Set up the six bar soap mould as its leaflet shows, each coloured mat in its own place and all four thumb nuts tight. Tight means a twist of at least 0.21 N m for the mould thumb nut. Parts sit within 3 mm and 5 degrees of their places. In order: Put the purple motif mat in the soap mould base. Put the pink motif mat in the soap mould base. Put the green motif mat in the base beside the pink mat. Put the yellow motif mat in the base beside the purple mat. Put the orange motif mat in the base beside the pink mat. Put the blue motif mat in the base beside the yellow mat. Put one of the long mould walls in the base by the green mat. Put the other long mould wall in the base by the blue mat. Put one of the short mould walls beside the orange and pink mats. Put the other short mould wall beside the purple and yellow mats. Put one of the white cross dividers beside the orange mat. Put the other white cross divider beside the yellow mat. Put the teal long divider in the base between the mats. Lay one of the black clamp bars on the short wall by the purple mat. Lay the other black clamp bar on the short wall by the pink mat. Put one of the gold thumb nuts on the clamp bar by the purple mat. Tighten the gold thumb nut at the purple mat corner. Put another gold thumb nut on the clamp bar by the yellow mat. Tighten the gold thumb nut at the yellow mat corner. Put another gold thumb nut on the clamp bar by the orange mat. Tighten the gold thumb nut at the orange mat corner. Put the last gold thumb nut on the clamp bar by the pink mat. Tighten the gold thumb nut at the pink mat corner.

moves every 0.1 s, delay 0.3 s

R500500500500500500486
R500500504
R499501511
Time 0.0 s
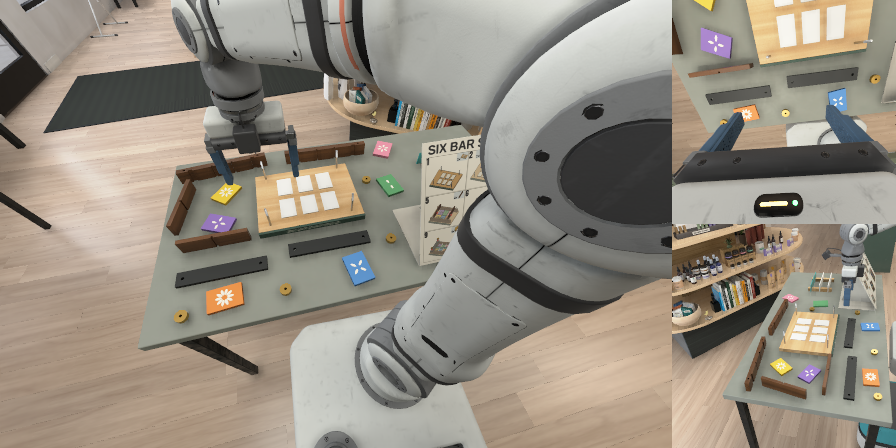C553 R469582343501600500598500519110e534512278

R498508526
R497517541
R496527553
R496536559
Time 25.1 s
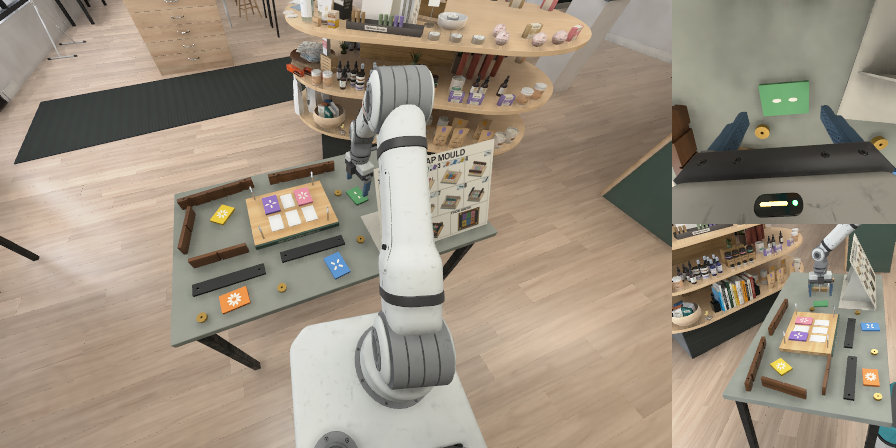C553 R523673427500600500552500415096e528553357

R500512500
R500505500
hold
R500500500
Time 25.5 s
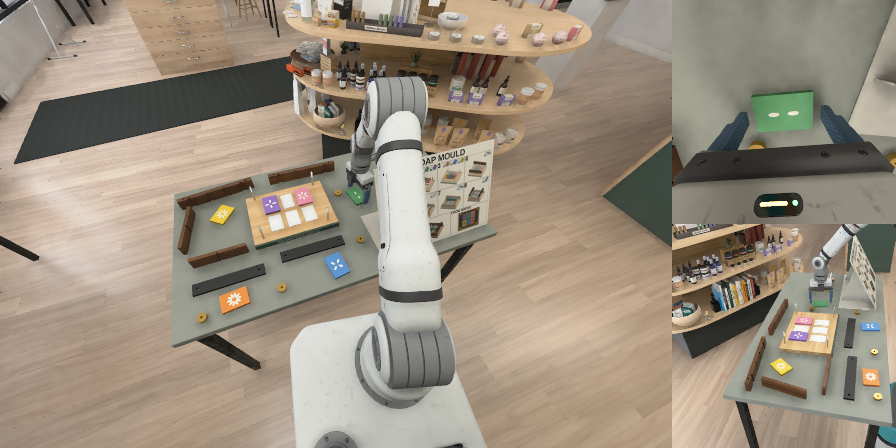C553 R524683427500600499551499414096e528559361

R500500499500500500460
R500500499500500500460
R500500500500500500460
R500500500500500500460
R500500500500500500460
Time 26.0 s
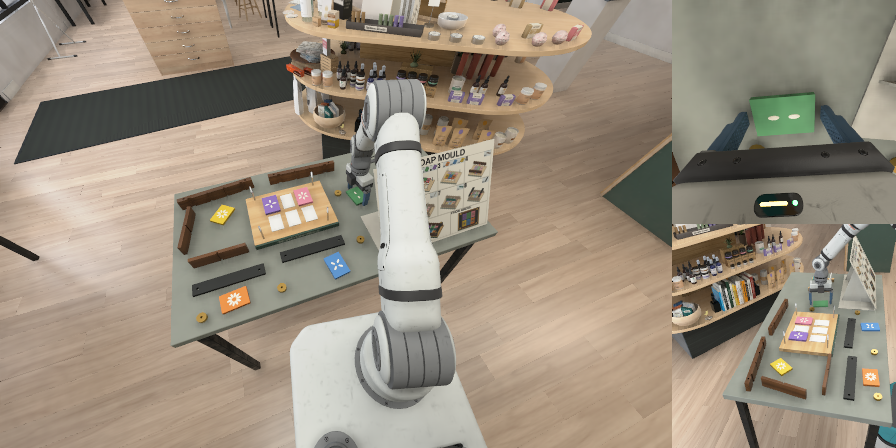C553 R524685427500600499551499414096e528560362

R500500500500500500490
R500500500500500500490
R500500500500500500490
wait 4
R500493500
R500485500
R500473500
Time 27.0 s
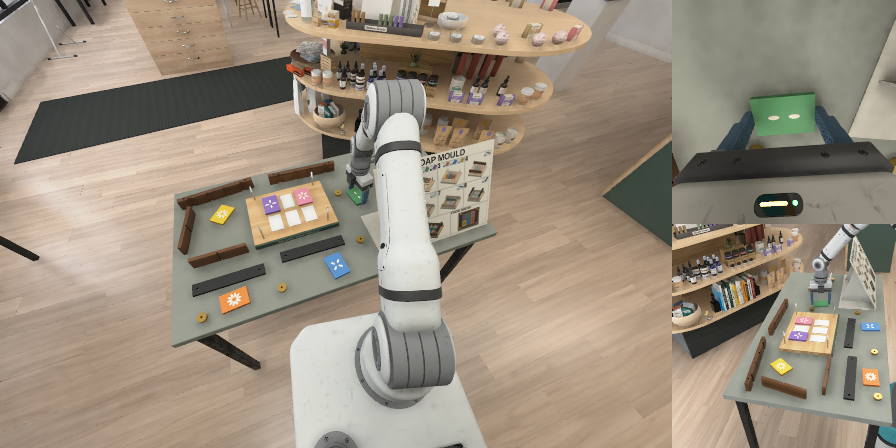C553 R524685427500600499551499414080e528560362

R500466499
R496466497
R489472494500501500500
R477484490500502500500
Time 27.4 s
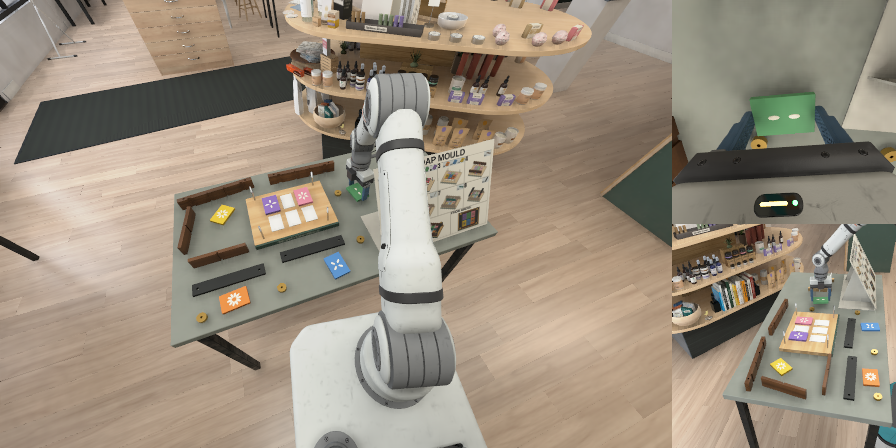C553 R524677427500600500551500414080e528556360

R464493485500503500500
R452499482500504500500
R444499481500504500500
R441500483499504500500
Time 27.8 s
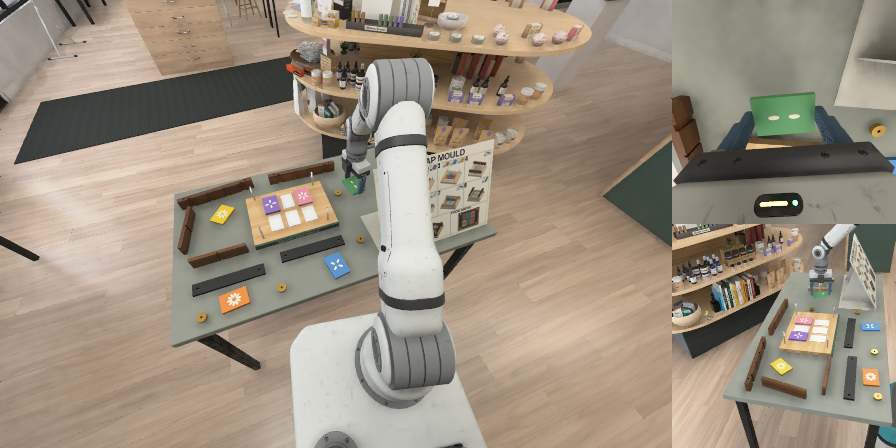C553 R517668424500600500550500413080e526549354

R440500486500505501500
R439500491500505501500
R439500494500505501500
R440500497500504500500
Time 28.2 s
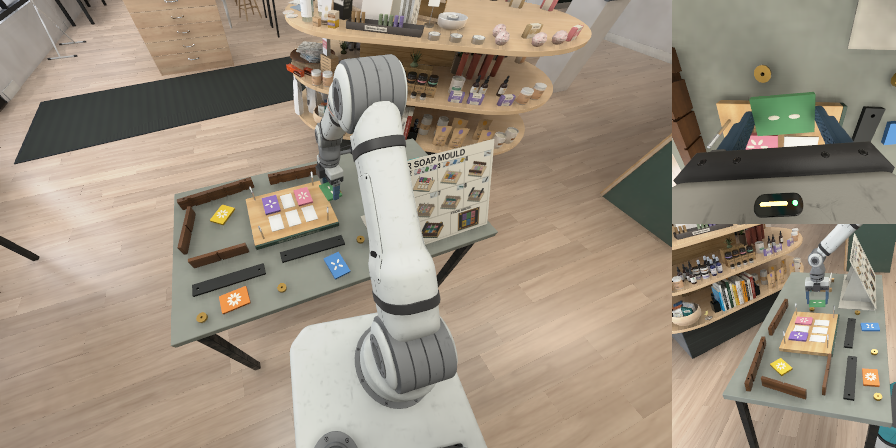C553 R495668417501600499544499410080e515547350

R443502500500504500500
R452508502500503501500
R464515503500503501500
R480516503
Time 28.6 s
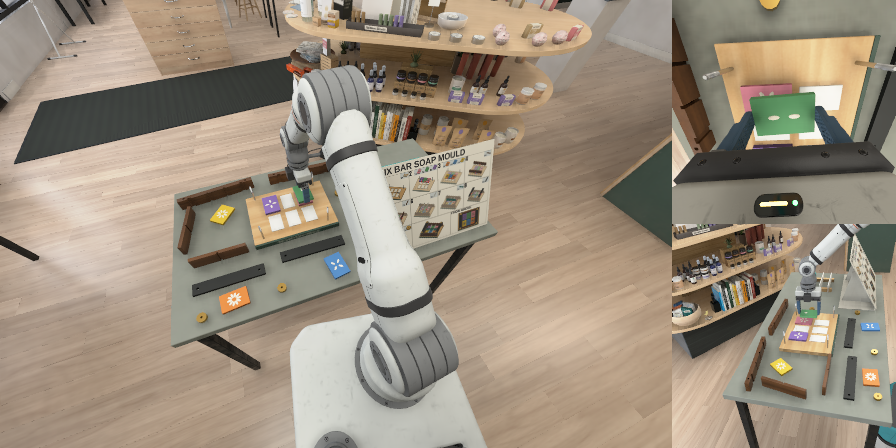C553 R470668414501600500538499408080e502550348

R491512501
R498506500
hold
hold
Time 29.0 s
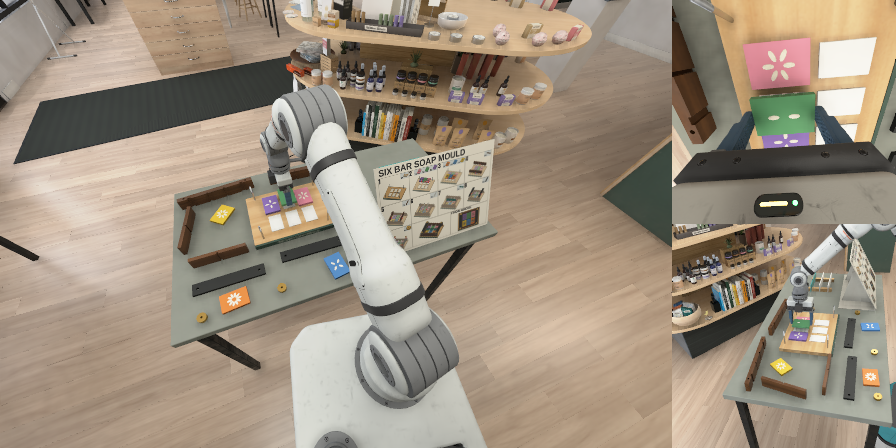C553 R457673415500600499535499406080e494558350

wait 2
R500502500
R500506500
R501509500
R501509500
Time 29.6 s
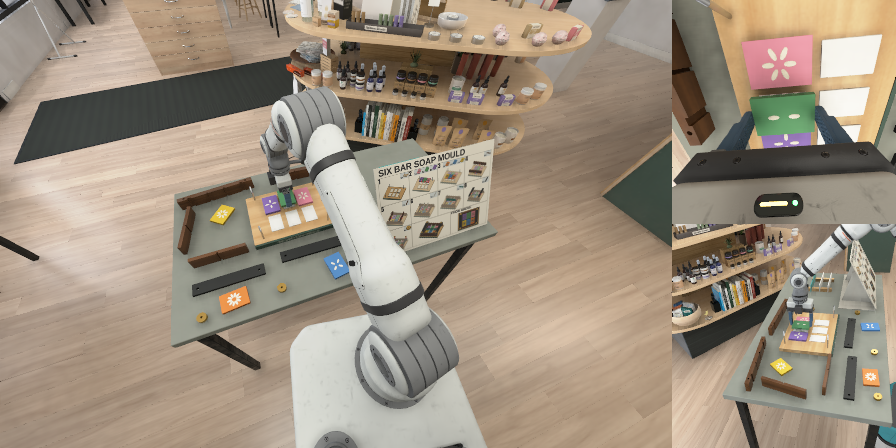C553 R457675415500600500535500406080e493559351

R501508500
R500507500
R500504500
hold
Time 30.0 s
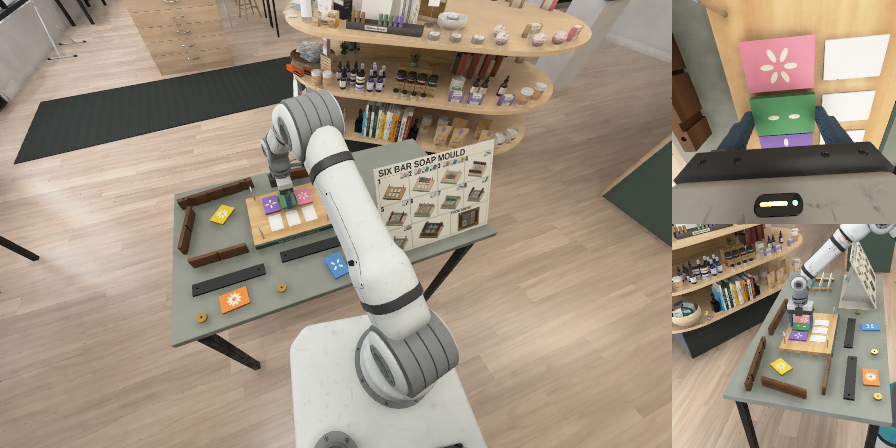C553 R457678415500600499535499406080e492561352

hold
R500501500500500500514
R500501500500500500505
hold
R500500499
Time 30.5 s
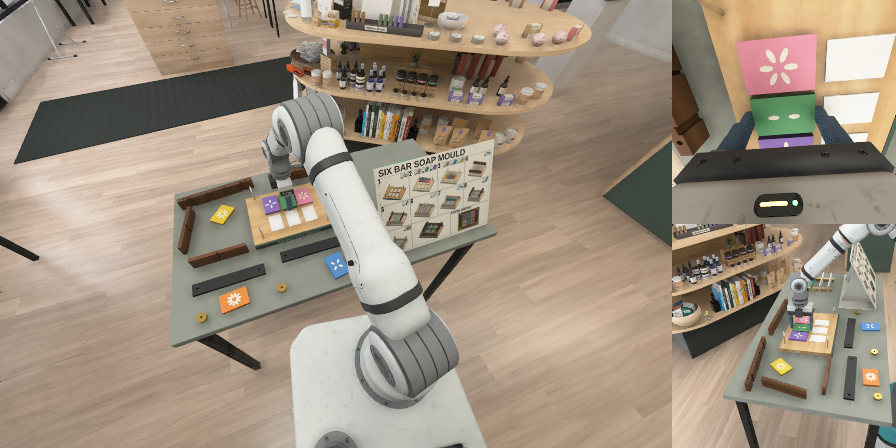C553 R457679415500600499535499406080e492562352

hold
hold
hold
hold
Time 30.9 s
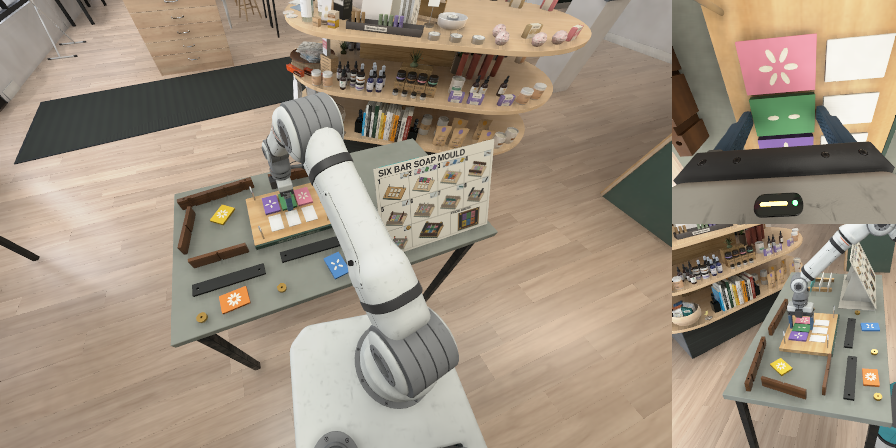C553 R457680415500600499535499406085e492562353

R500492500
R499483500500500500486
R495470499500498500500
R489462497500495500500
R474459494500489500500
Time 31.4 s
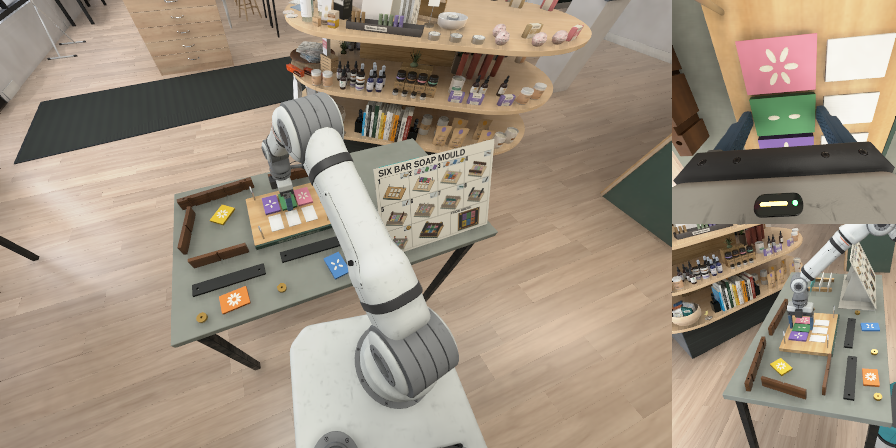C553 R457679415500600499535499406085e492562352

R460464491500483500500
R446476488500477500500
R439488487500474500500
R436496486500473500500
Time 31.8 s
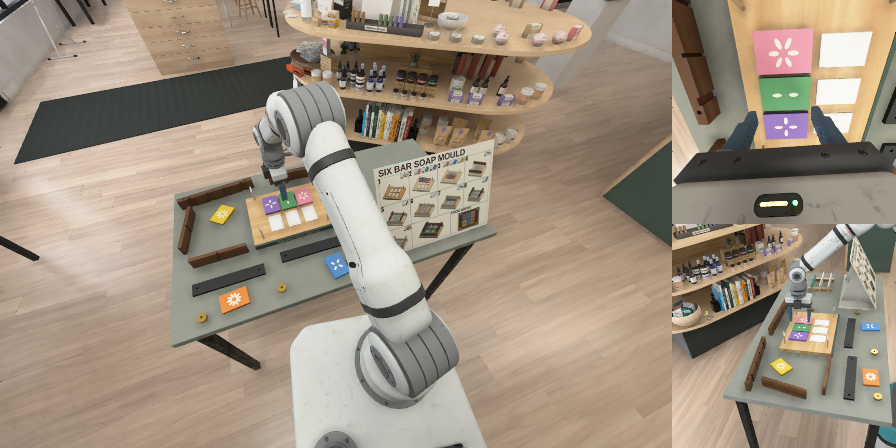C553 R452665414500600500542500409071e492555347

R435500486500473500500
R436507486500473500500
R438515487500474500500
R448525489500477500500
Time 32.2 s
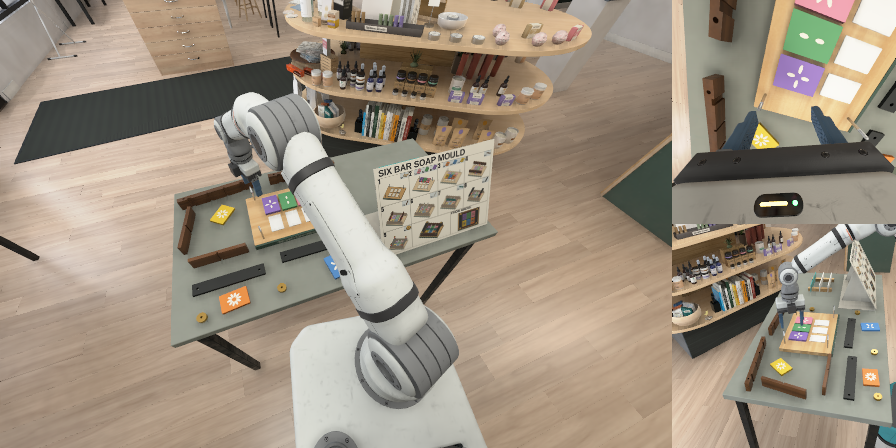C553 R428658409500600500571500429071e481560343

R460530492500482500500
R476526495500490501500
R489517498500496501500
R497507500
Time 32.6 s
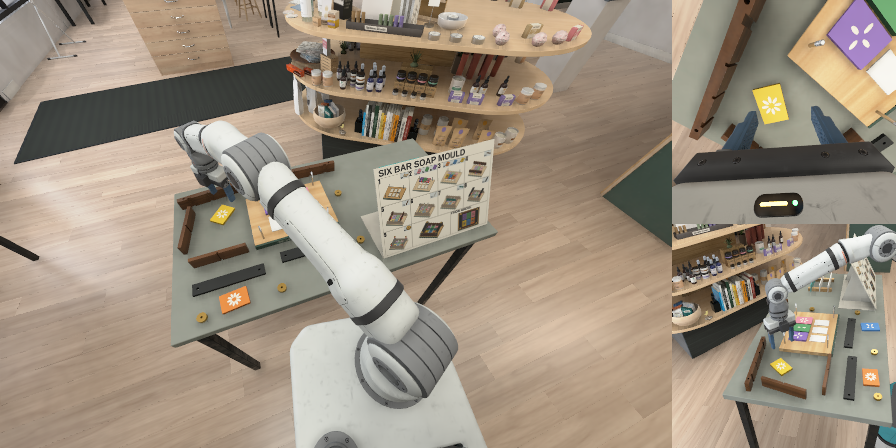C553 R403664403501600500592499460071e467577342

hold
hold
hold
hold
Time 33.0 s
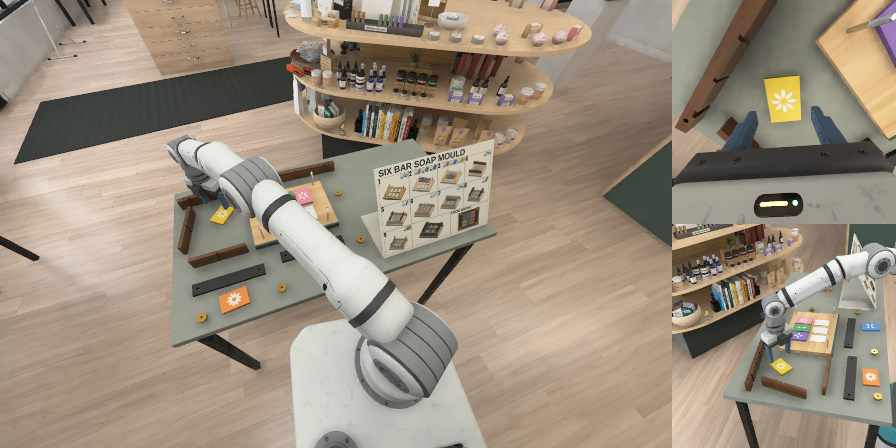C553 R397672402501600499595499469071e462588342

hold
R500503500500499500500
R501507500
R501515500
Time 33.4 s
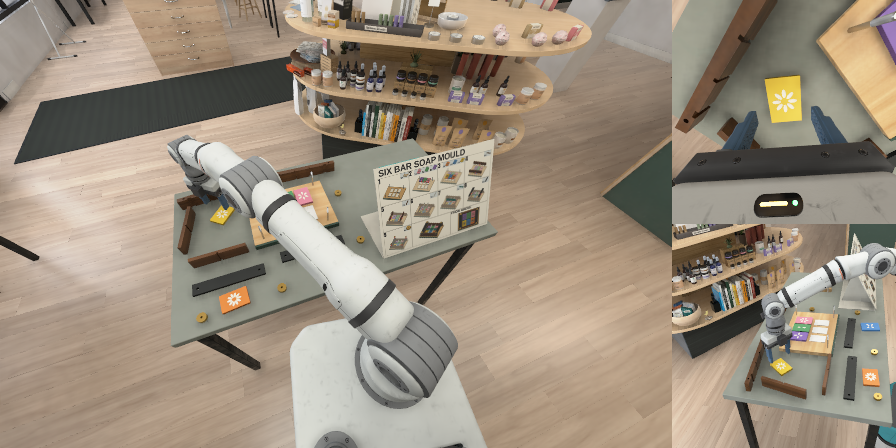C553 R396672402501600500595499469071e462588342

R501520500
R501524499
R500523500
R500518500
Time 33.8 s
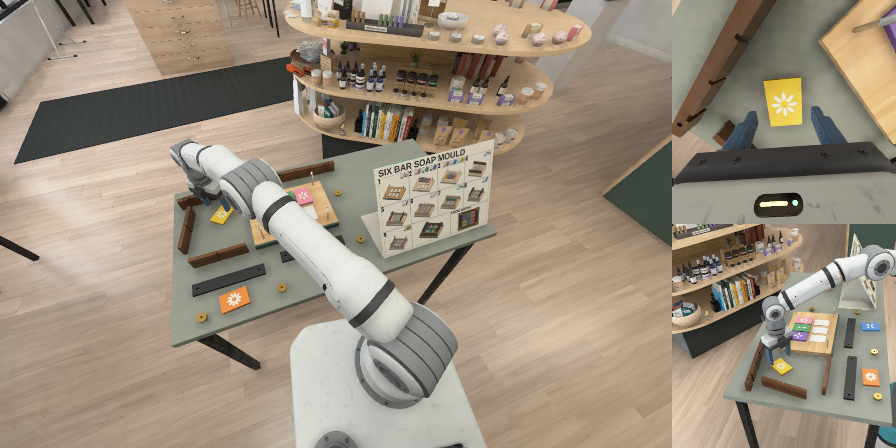C553 R397676402501600500595499469071e462589343

R500511500
R500504500
hold
R500500500500500500460
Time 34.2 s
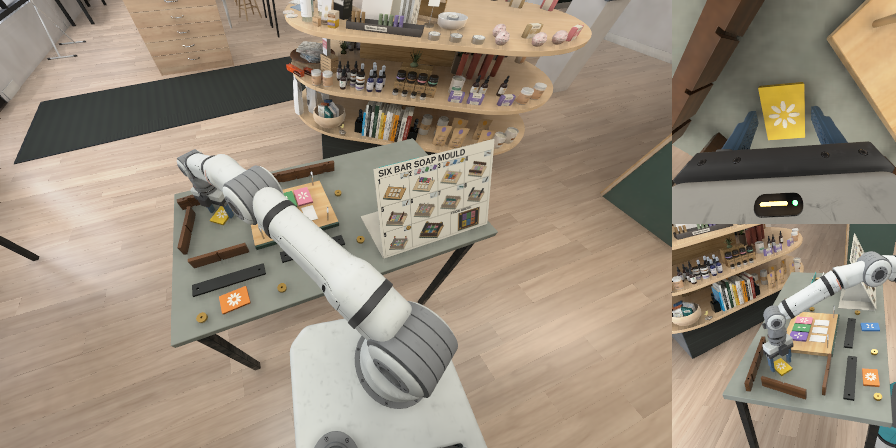C553 R397684402501600499595499469071e461594343

R500500500500500500460
R500500499500500500460
R500500499500500500460
R500500500500500500490
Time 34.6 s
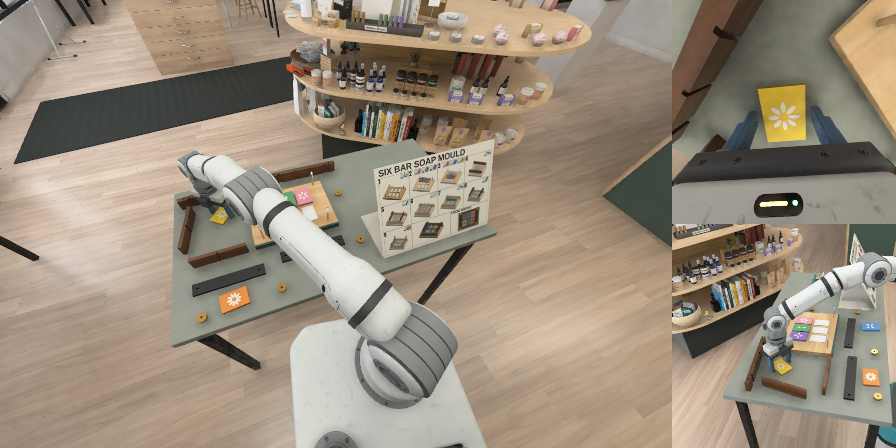C553 R397685402501600499595499469066e461595343

R500500500500500500490
R500500500500500500490
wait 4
R500493500
R500486500
R500474500
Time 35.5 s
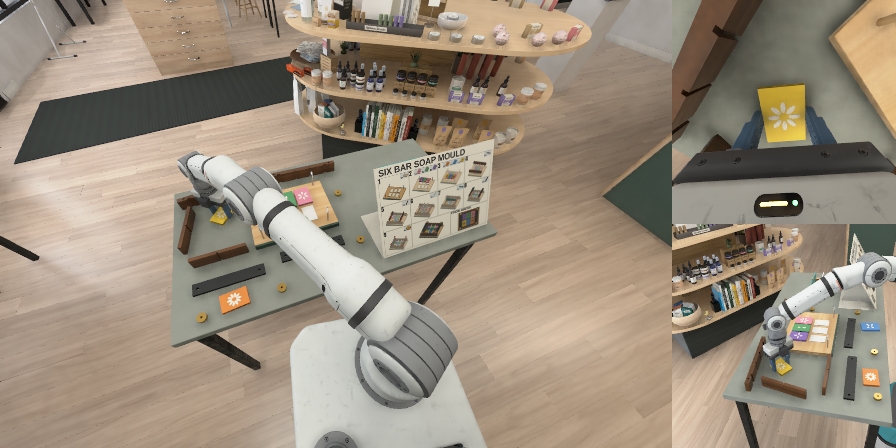C553 R397685402501600500595499469055e461595343

R501466499
R505465498500498500500
R511471497500496500500
R523483495500492500500
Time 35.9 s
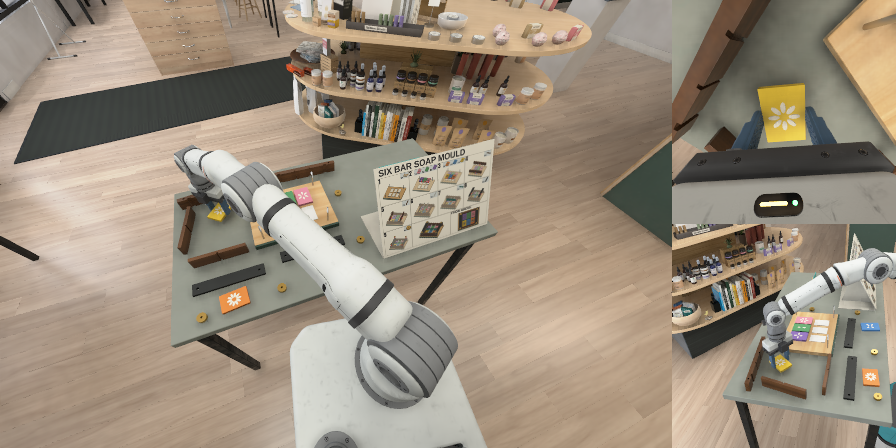C553 R397678402501600500595499469055e462592343

R535492492500488500500
R548498488500483500500
R555499486500480499500
R559499486500479499500
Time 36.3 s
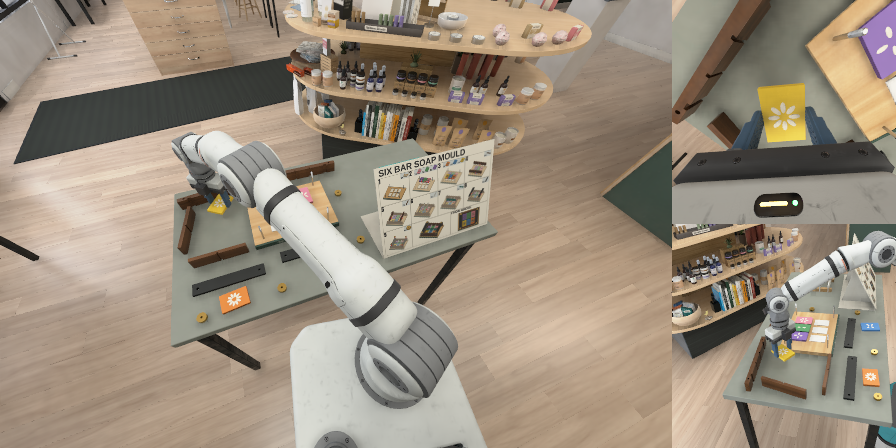C553 R403668401500600500597500478055e466578341

R559499485499479499500
R558500485499480499500
R554502486500481499500
R545507489500484500500
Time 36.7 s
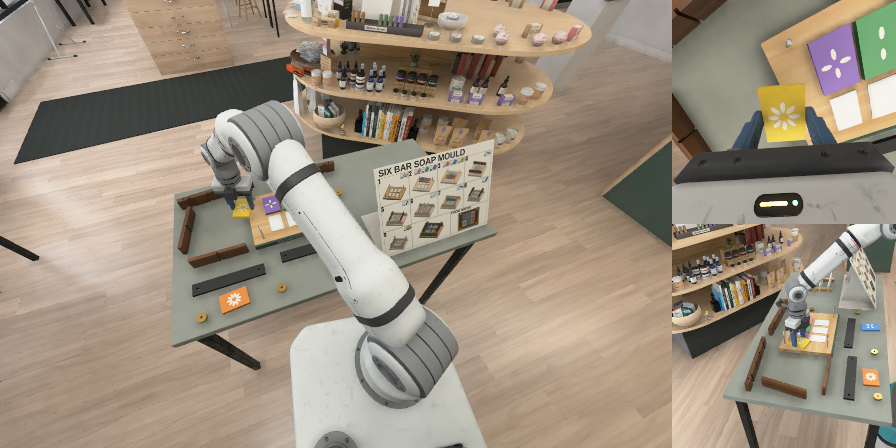C553 R423668396500600500600500502055e476559339

R534512492500488500500
R519514496499493499500
R508512498500497499500
R502507499
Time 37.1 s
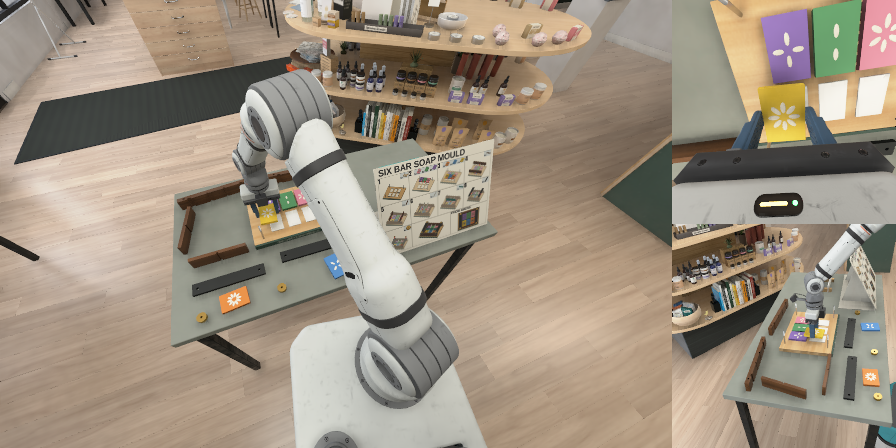C553 R446670390500600500595500530055e487547337

R501502499500500500500
hold
hold
R500503500
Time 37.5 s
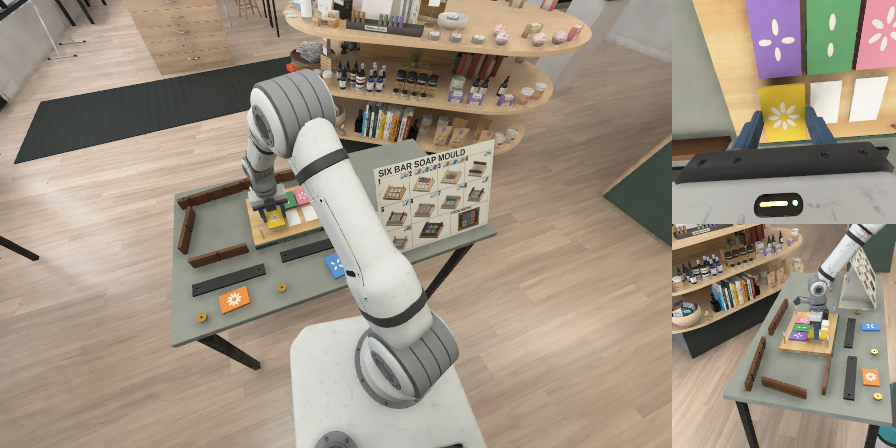C553 R450674389501600500594499535055e488548338

R500507500
R500510500
R500510500
R500509500
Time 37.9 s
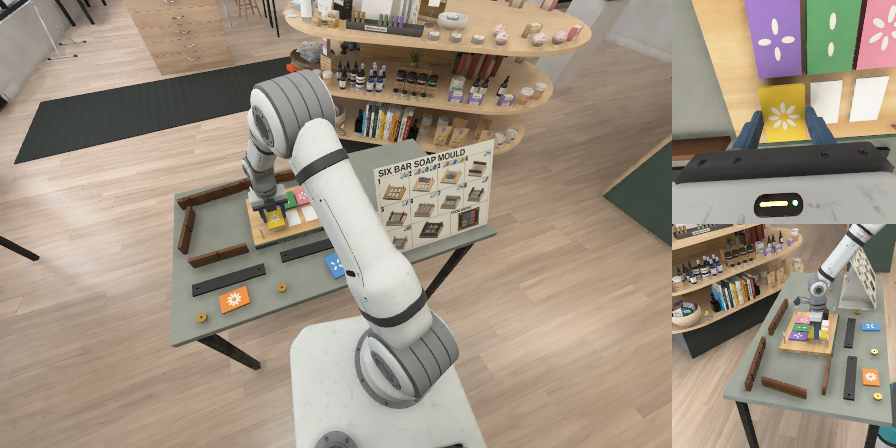C553 R450674389501600499594500535055e488548338

R500508500
hold
R500501500
hold
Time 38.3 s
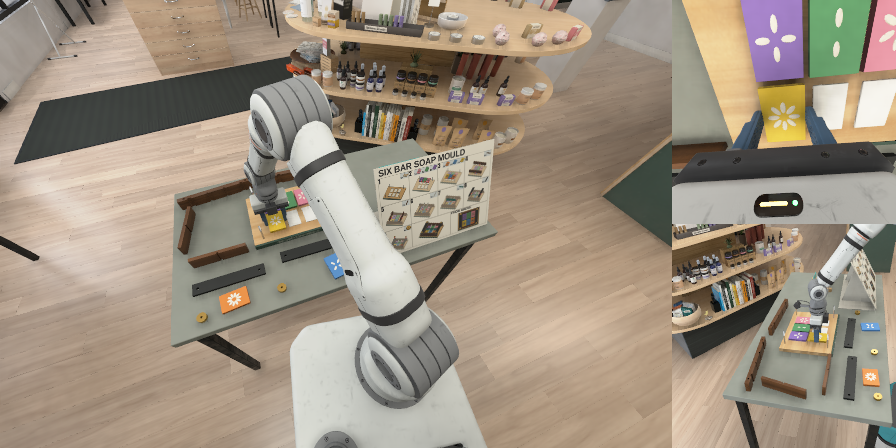C553 R450679389501600499594500535055e487550340

hold
R500501500500500500514
R500501500500500500505
hold
R500500500
hold
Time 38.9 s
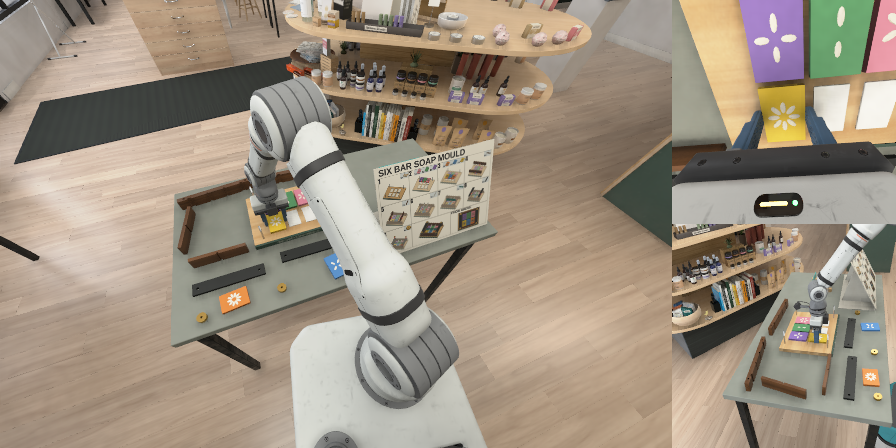C553 R450679390501600499594500535056e487551340

hold
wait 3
R500493500
R499484499500500500505
R497471496500502500500
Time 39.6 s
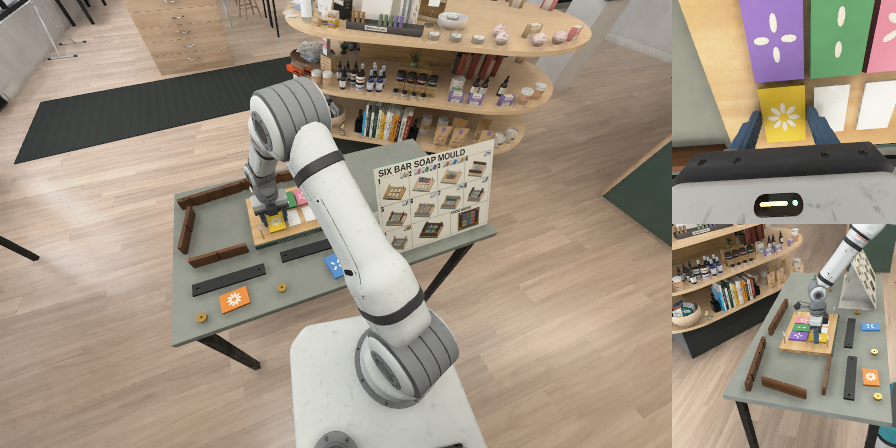C553 R450679389501600499594500535060e487551340

R494463490500506500500
R486460479500515500497
R479464467500523500500
R473475455500531500500
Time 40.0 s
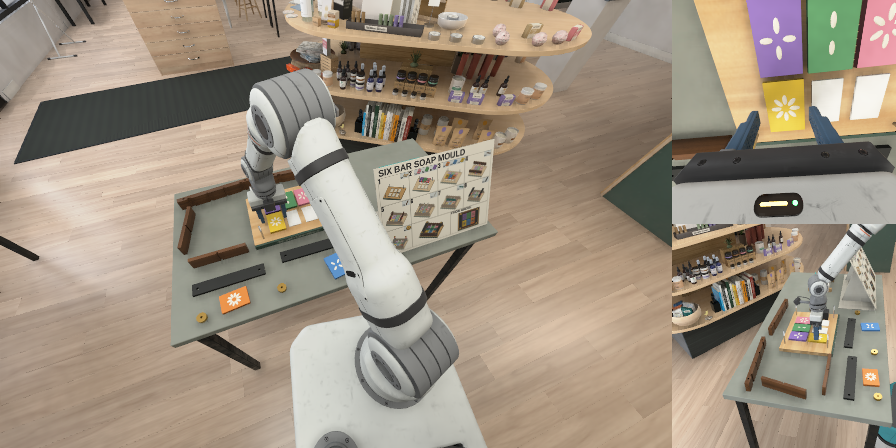C553 R449671389501600500595500533065e488548338

R472486447500535500500
R473495442500538500500
R475498440500538500500
R480500439499539501500
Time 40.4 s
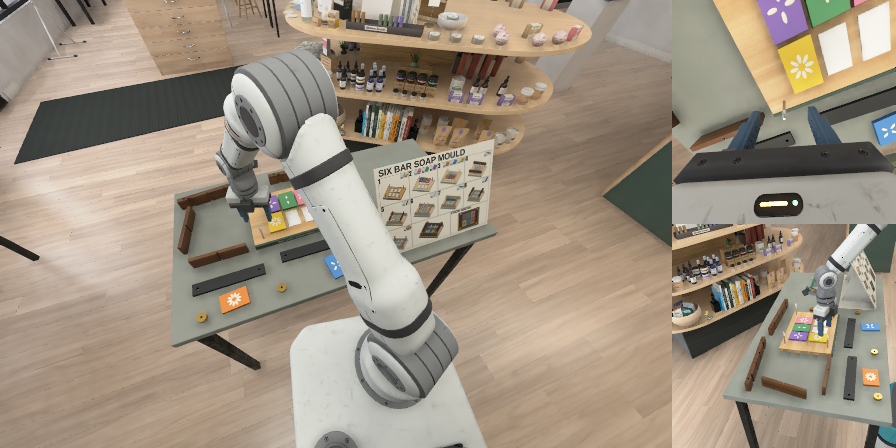C553 R440659374501600500600499498062e489538326

R483502438499539501500
R487508438500538501500
R490516439500536500500
R494524448499531500500
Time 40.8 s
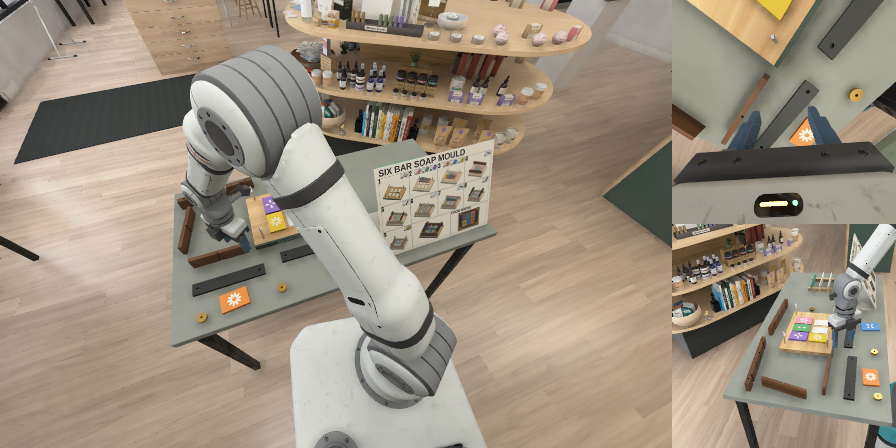C553 R431658349501600500584500446062e485533313

R497529461499524500500
R499525477499515500500
R500517489
R501507497500502501500
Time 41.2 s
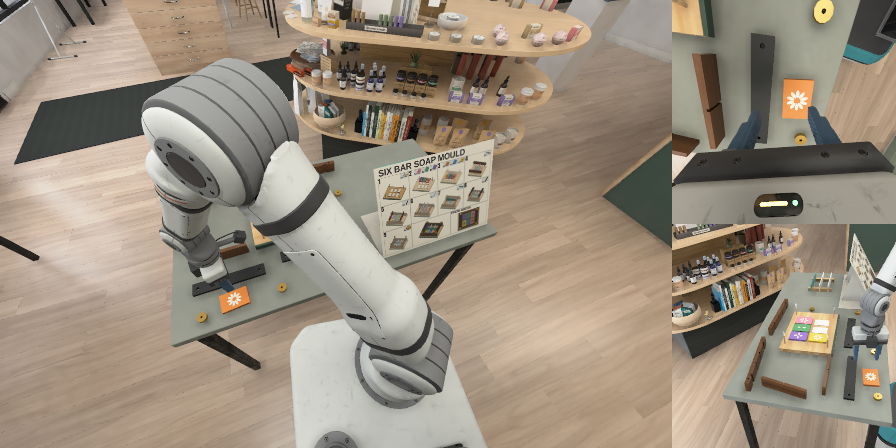C553 R428665326501600500550500413062e480532303

hold
R500500500
hold
R500501500500500500504
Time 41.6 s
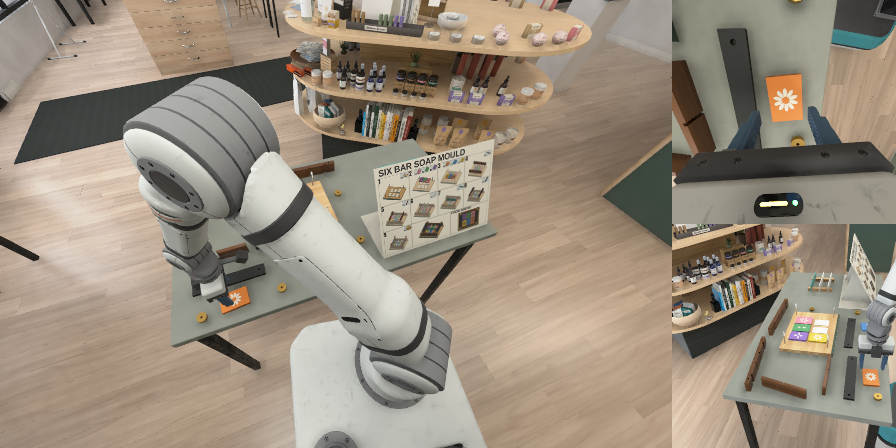C553 R428671322501600500541500409062e476535301

R500503500
R501507500500499500500
R502514499
R503520499
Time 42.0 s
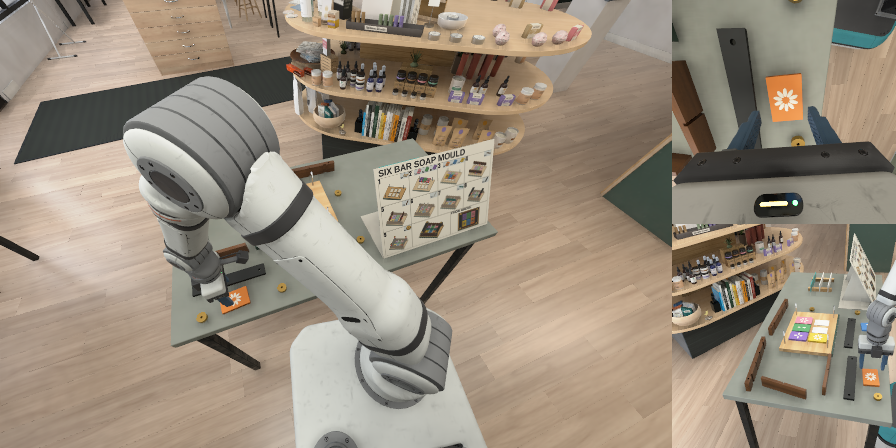C553 R428672322500600500541500409062e476535301

R502524499
R500523500
R500518500
R500511500
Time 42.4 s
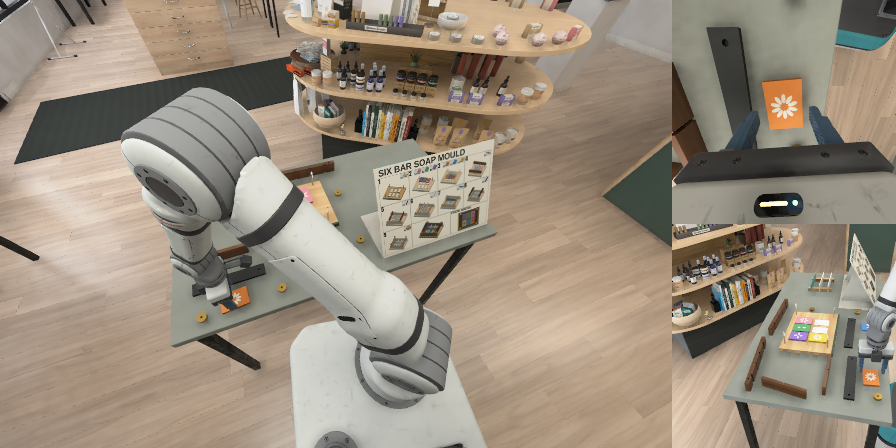C553 R429677321501600500542500409066e472538303

R500504500500499500500
hold
hold
R500500500500500500460
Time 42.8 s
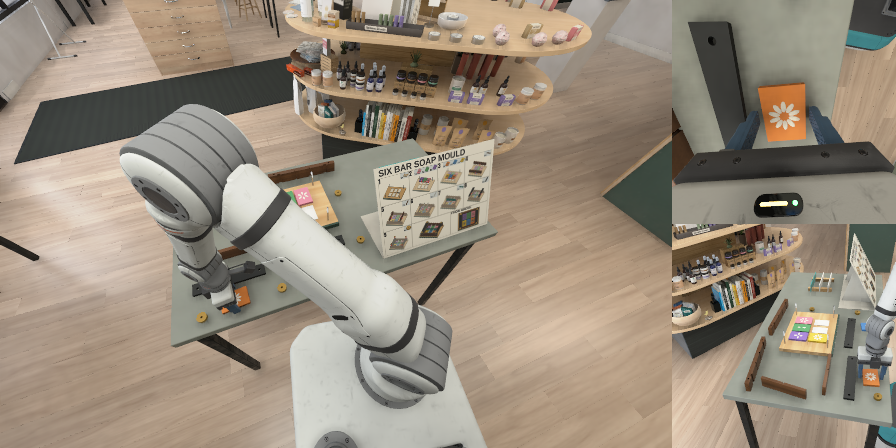C553 R429685321500600500542500409066e468543305

R500500500500500500460
R500500500500500500460
R500500500500500500460
R500500500500500500490
R500500500500500500490
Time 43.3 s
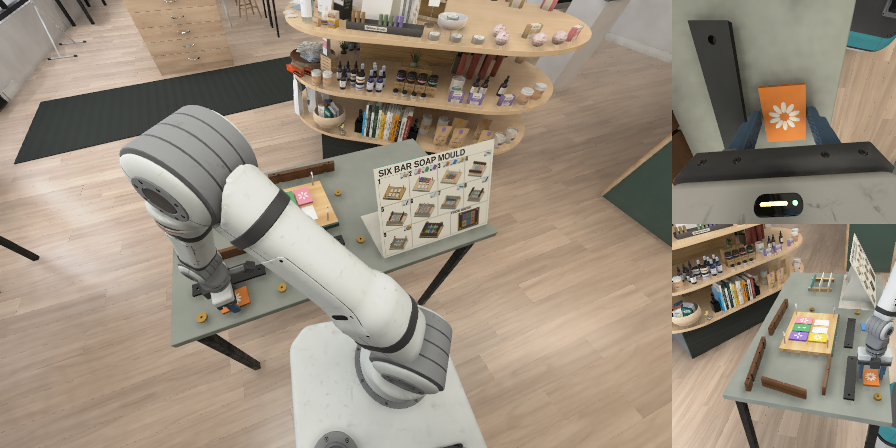C553 R429685321501600500543500410061e468543305

R500500500500500500490
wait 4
R500493500
R500485500
R501473499
R501466500
R503466504500498500500
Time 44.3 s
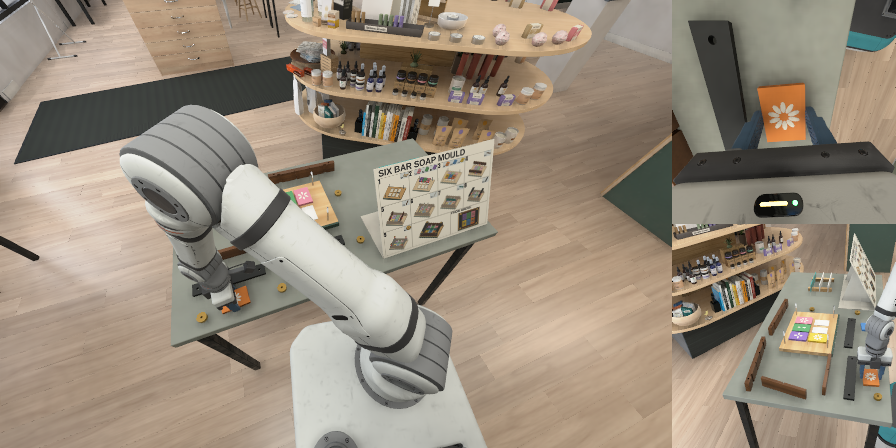C553 R429684321501600500543500410055e468543304

R507473511500495500500
R514485523500488500500
R522494534500482499500
R529499544500476499500
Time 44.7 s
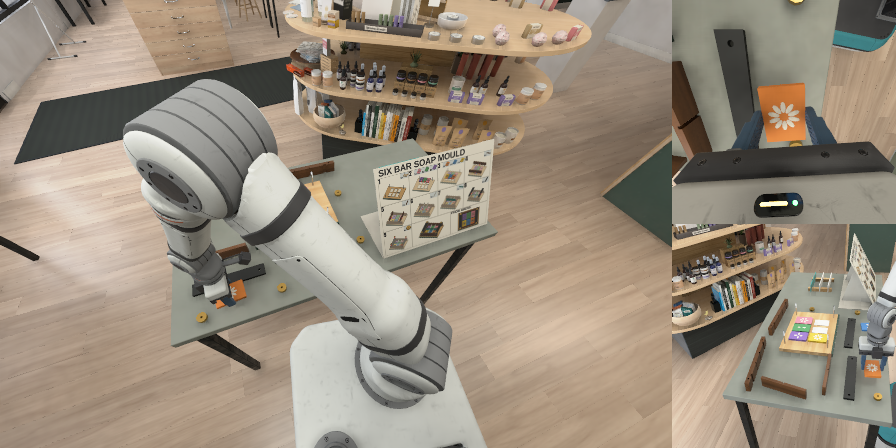C553 R429672322500600500544500410055e476535302

R532500549500473500500
R534500552500472500500
R534500553500472500500
R534500553501471499500
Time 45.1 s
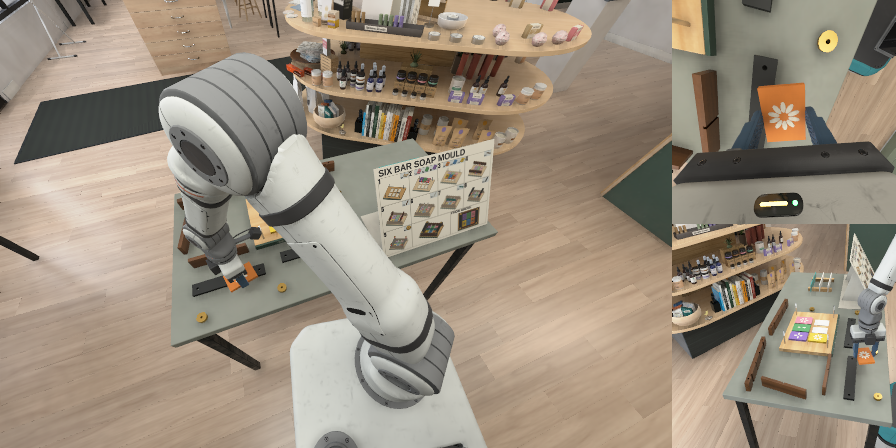C553 R437668334501600500564499423055e483532308

R534499553501471499500
R534499552501472500500
R535500552500472500500
R534500553501471500500
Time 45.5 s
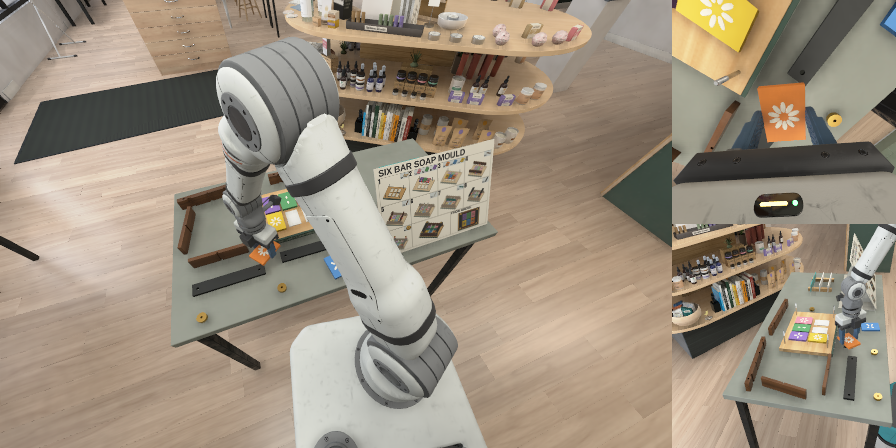C553 R449668353500600499586499450055e490533319

R534500553501471499500
R532500550501473499500
R530503546500475499500
R524510537501480500500
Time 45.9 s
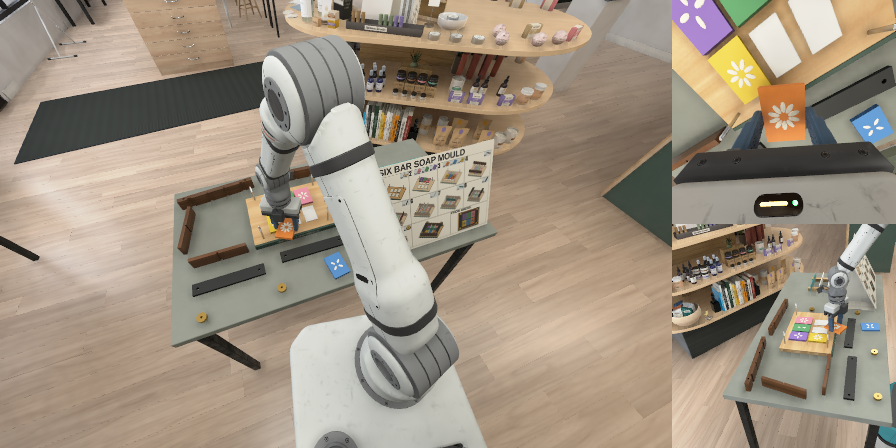C553 R465668378500600499600500493055e498536330

R517517526501485500500
R509517514501492500500
R503513505
hold
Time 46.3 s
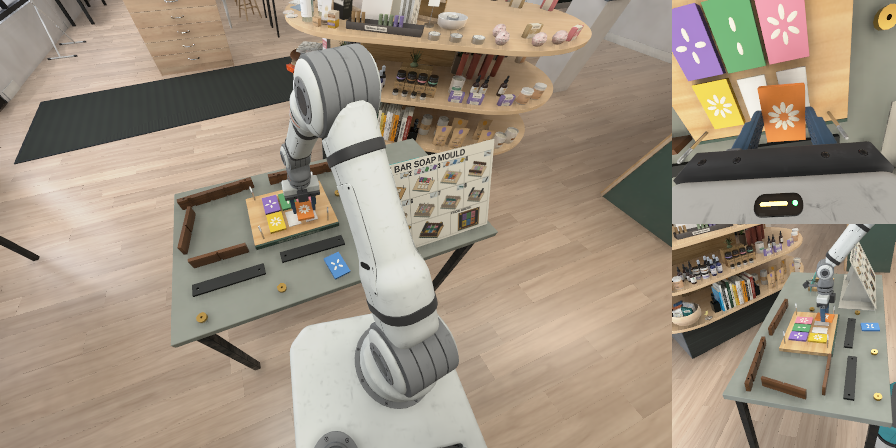C553 R477670396500600499596500528055e504542341

R500502499500500500500
hold
hold
R499504500
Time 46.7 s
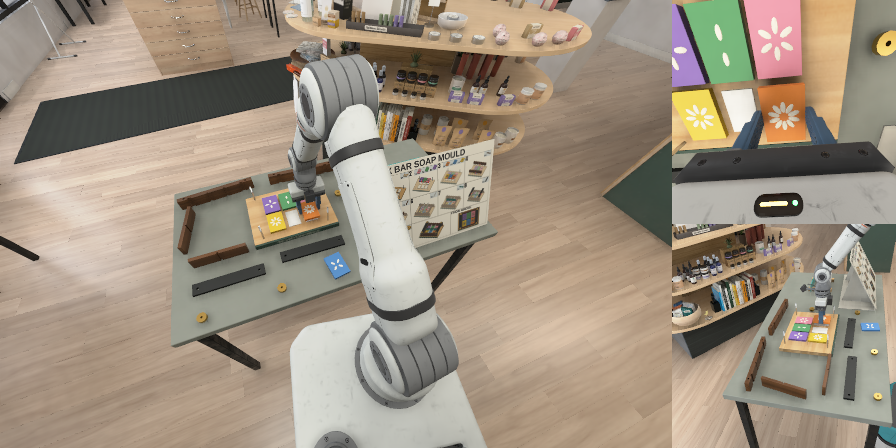C553 R479675400500600500594500535055e504545345

R499508500
R500510500
R500509500
hold
R500502500
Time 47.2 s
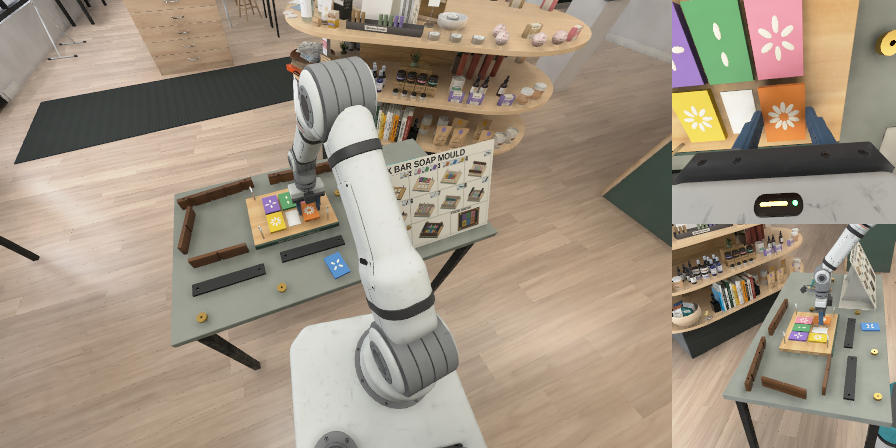C553 R479676400500600500594500535055e503547346

hold
hold
R500500500500500500514
R500500500500500500505
hold
